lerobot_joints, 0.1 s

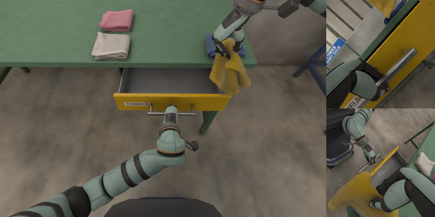R joints 94 58 -59 88 137 -113 -2, 555 -183 953, 0 -42 -91, 0 91 -42, 7, tips 12 22 105, 18 41 105, 4 42 106. L joints 31 5 -52 101 -18 -88 91, 496 -33 718, 50 1 -87, -87 -1 -50, 0, tips 14 -34 103, 19 -45 105, 5 -43 104. Torso joints 158. Base. Head 0 45. Camera 201 -1 1253, 51 0 -86, 0 -100 0
{"right_j1.pos": 93.7, "right_j2.pos": 57.9, "right_j3.pos": -58.7, "right_j4.pos": 87.9, "right_j5.pos": 137.0, "right_j6.pos": -112.6, "right_j7.pos": -1.6, "right_grip.pos": 8, "right_thumb_x.pos": 11.7, "right_thumb_y.pos": 22.3, "right_thumb_z.pos": 105.3, "right_index_x.pos": 17.8, "right_index_y.pos": 40.8, "right_index_z.pos": 105.1, "right_middle_x.pos": 3.8, "right_middle_y.pos": 42.1, "right_middle_z.pos": 105.9, "left_j1.pos": 30.5, "left_j2.pos": 5.3, "left_j3.pos": -52.3, "left_j4.pos": 101.1, "left_j5.pos": -18.0, "left_j6.pos": -88.5, "left_j7.pos": 90.7, "left_grip.pos": 0, "left_thumb_x.pos": 14.3, "left_thumb_y.pos": -34.2, "left_thumb_z.pos": 102.5, "left_index_x.pos": 19.1, "left_index_y.pos": -45.4, "left_index_z.pos": 104.8, "left_middle_x.pos": 5.3, "left_middle_y.pos": -43.5, "left_middle_z.pos": 104.3, "t1.pos": 157.6, "forward.pos": 0.0, "left.pos": 0.0, "turn_left.pos": 0.0, "pan.pos": 0.0, "tilt.pos": 44.9}

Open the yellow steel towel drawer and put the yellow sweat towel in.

{"right_j1.pos": 93.7, "right_j2.pos": 58.2, "right_j3.pos": -58.7, "right_j4.pos": 88.5, "right_j5.pos": 137.0, "right_j6.pos": -112.5, "right_j7.pos": -1.3, "right_grip.pos": 0, "right_thumb_x.pos": 16.5, "right_thumb_y.pos": 58.6, "right_thumb_z.pos": 89.3, "right_index_x.pos": 15.0, "right_index_y.pos": 21.4, "right_index_z.pos": 94.5, "right_middle_x.pos": 4.6, "right_middle_y.pos": 30.4, "right_middle_z.pos": 98.9, "left_j1.pos": 29.2, "left_j2.pos": 5.0, "left_j3.pos": -52.8, "left_j4.pos": 103.4, "left_j5.pos": -17.6, "left_j6.pos": -90.0, "left_j7.pos": 89.5, "left_grip.pos": 0, "left_thumb_x.pos": 16.4, "left_thumb_y.pos": -55.6, "left_thumb_z.pos": 91.1, "left_index_x.pos": 15.9, "left_index_y.pos": -28.0, "left_index_z.pos": 96.0, "left_middle_x.pos": 3.6, "left_middle_y.pos": -35.9, "left_middle_z.pos": 99.8, "t1.pos": 158.0, "forward.pos": 0.0, "left.pos": 0.0, "turn_left.pos": 0.0, "pan.pos": 0.0, "tilt.pos": 45.1}
